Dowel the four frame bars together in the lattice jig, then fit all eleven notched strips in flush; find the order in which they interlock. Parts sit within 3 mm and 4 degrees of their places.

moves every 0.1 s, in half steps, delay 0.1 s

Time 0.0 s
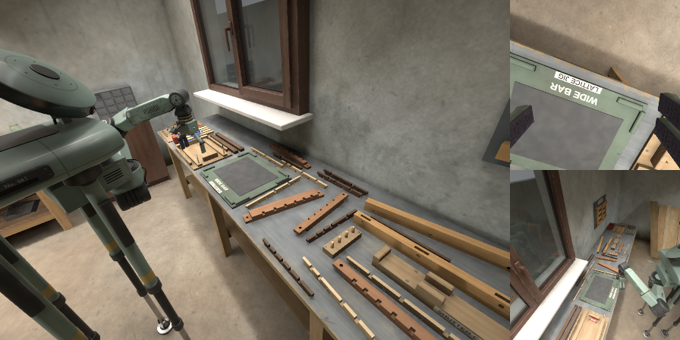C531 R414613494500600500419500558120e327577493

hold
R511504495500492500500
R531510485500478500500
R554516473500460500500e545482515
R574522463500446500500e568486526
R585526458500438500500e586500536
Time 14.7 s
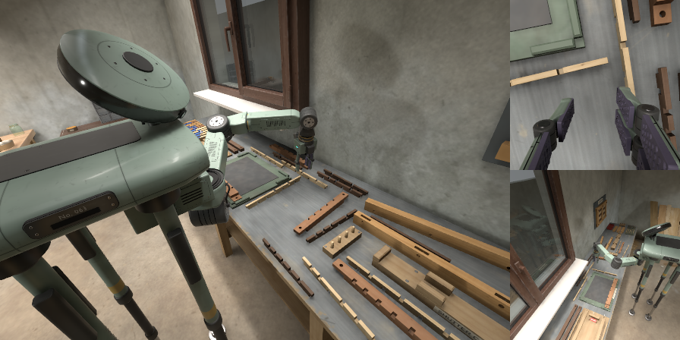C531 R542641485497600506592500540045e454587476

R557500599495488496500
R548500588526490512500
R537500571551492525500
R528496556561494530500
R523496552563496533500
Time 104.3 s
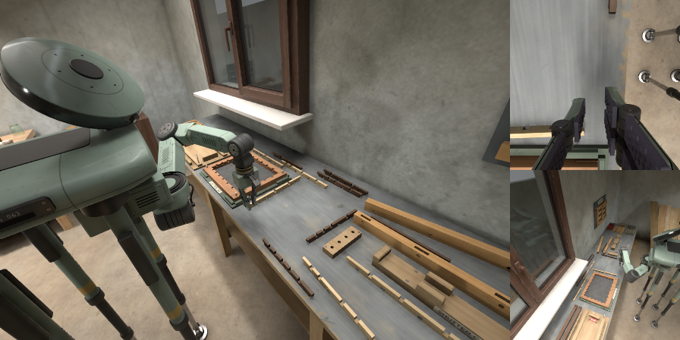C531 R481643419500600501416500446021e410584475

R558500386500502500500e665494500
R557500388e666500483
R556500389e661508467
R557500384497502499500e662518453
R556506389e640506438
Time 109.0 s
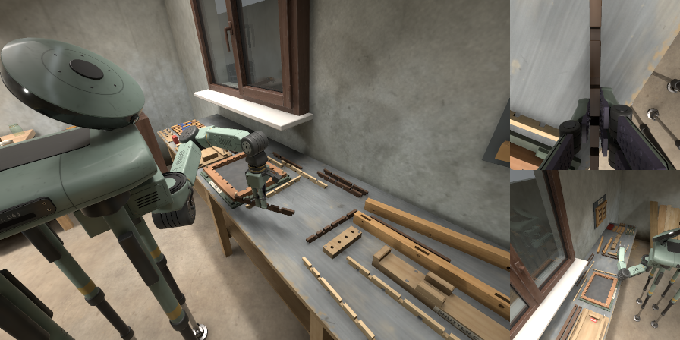C531 R488640427500600499457499410009e412596479

R465500617503466501500e398492481
R466500616501466502500e409474472
R467502617501466502500e421478472
R466500616503466501500
R466500616502466499500
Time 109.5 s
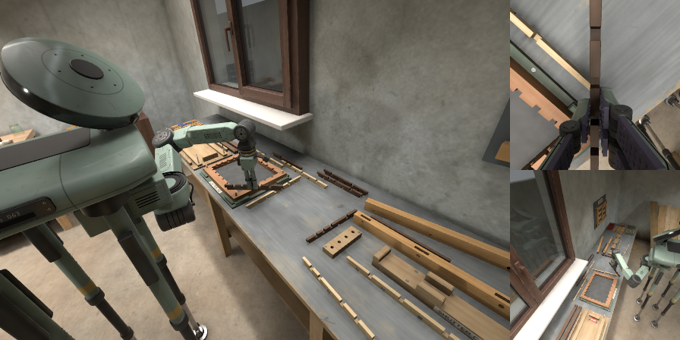C531 R479640458500600499487499401009e389593473

R467500617502466499500
R468500615503466501500
R466500616503466501500
R466500616501466502500
R466502616501468502500
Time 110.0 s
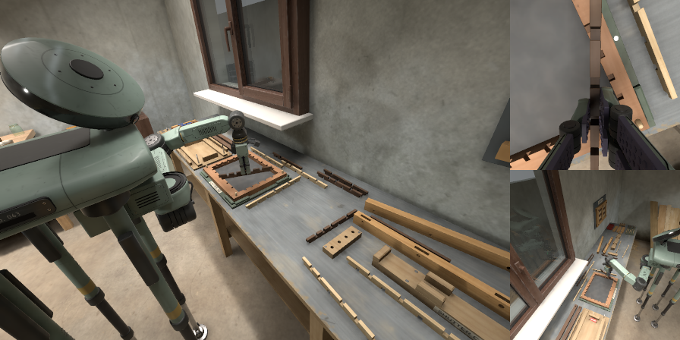C531 R469640489500600499519499402009e382595470

R467500617503466501500
R468500615503466501500
R468504615503466501500
R473528600503472501500
R479552579502478499500
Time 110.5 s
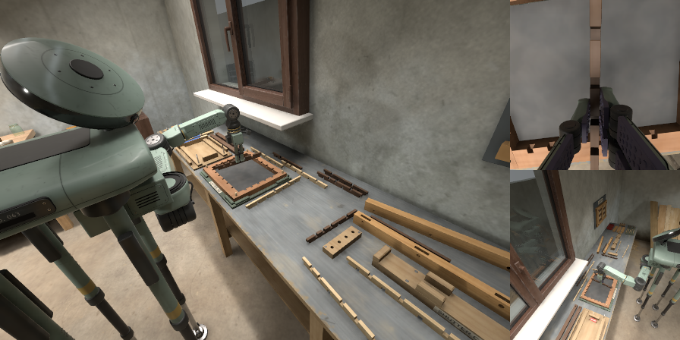C531 R460641520500600499548499412009e386596472

R491556541503488501500
R500548514
R504528500
hold
hold
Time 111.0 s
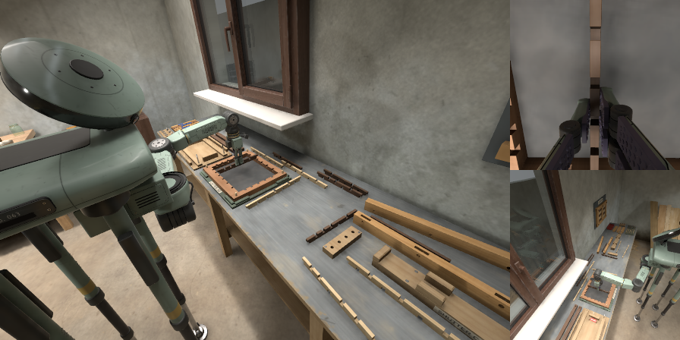C531 R458652528500600500555500416009e386601473

hold
R500502500
R501506502
R500510500
R502512499
R502512499
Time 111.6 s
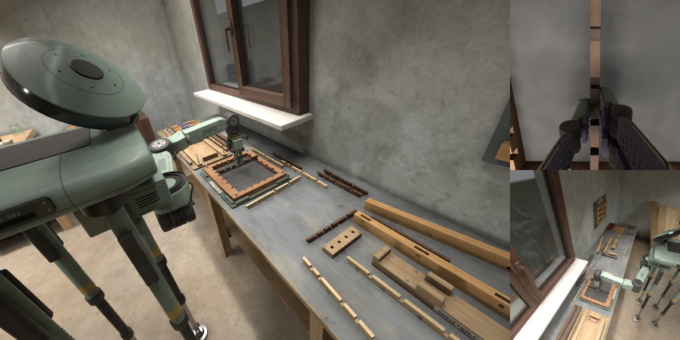C531 R458654528500600500555500416009e386602473

R502510499
R502510499
R502512499
R500512500
R496506505
